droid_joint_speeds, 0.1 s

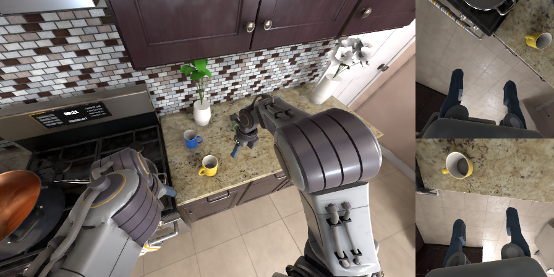R joints 146 -5 -39 106 -35 -44 -7, 371 -353 1195, 0 0 -100, 0 -100 0, 72. L joints 152 -10 49 81 41 -67 9, 369 -10 1296, 0 0 -100, 0 -100 0, 72. Torso joints 648. Base. Camera 216 -48 1683, 45 -39 -80, -65 -76 0

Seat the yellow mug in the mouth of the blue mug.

[0.00, 0.00, 0.00, -0.01, 0.00, -0.01, 0.00, 0.00, 0.00, -0.01, 0.00, -0.01, 0.00, 0.00, 0.00, 0.00, 0.000, -0.052, -0.133, 0.59]
